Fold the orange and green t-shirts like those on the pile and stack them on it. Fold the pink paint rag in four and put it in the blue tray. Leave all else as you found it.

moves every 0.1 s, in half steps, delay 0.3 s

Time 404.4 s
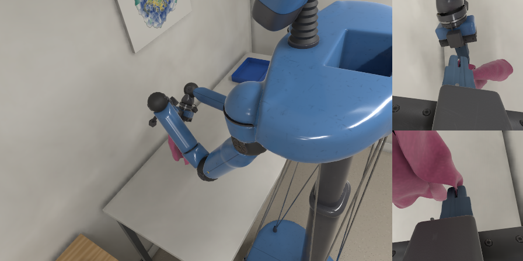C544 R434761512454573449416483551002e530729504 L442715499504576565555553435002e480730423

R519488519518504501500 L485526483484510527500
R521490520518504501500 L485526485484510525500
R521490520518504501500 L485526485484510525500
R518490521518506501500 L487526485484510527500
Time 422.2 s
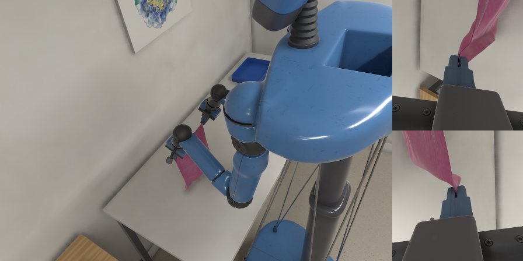C544 R466756524456588521427452548002e557743486 L433756472464588532574547452002e502743403

R468472520506500506500 L468472520504500506500
R481482511504500504500 L483482513
L496494504502500502500
hold
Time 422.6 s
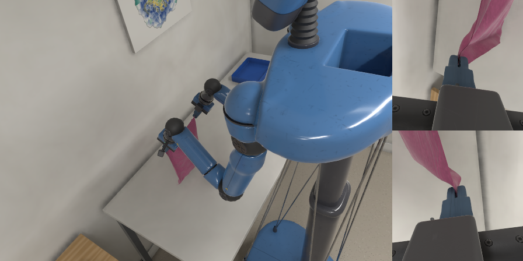C544 R458749530453585523429447547002e549741490 L424749477461585535571552453002e496741409

hold
hold
hold
hold
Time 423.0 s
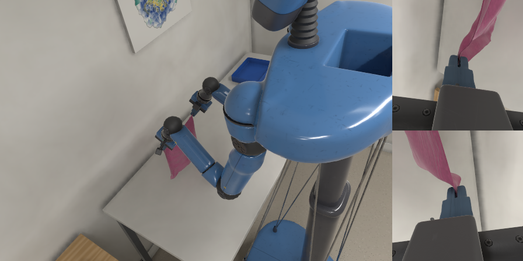C544 R458748530452584524429447546002e549741490 L424749477460585535571553453002e496741409

hold
hold
hold
hold
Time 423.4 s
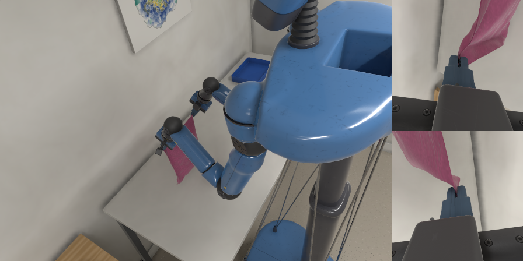C544 R458748530452584524429447546002e549741490 L424749477460585535571553453002e496741409

hold
hold
hold
hold
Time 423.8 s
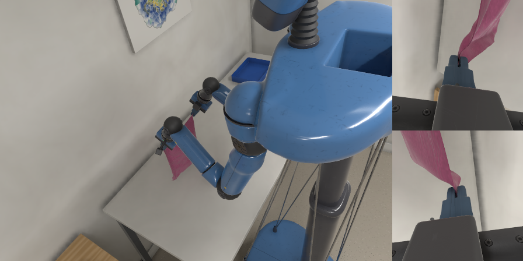C544 R458748530452584524429447546002e549741490 L424749477460585535571553453002e496741409

hold
hold
hold
hold
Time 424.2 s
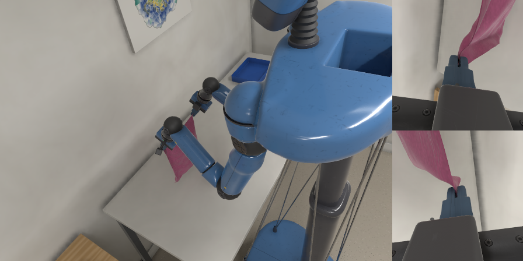C544 R458748530452584524429447546002e549741490 L424749477460585535571553453002e496741409

hold
hold
hold
hold
